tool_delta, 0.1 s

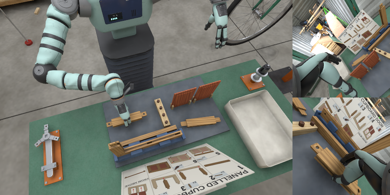R -106 771 284, -1 100 -1, 31 0 -95, 32, tips 13 17 104, 17 61 105, 3 61 105. L 243 468 501, 0 100 0, -30 0 96, 81, tips 13 10 103, 18 -89 104, 3 -90 105. Base. Camera 832, -1 89 46, 100 2 0

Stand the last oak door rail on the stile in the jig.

R505504494496497497485t501519496i500487497m500492498 L500500500500500500500 B500500500
